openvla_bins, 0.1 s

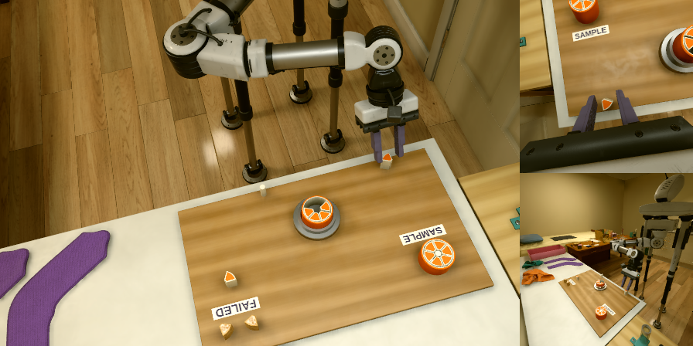R 261 -41 1040, 18 82 54, -96 27 -8, 34. Camera 963, -8 -51 -85

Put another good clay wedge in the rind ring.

129 128 128 128 128 128 79
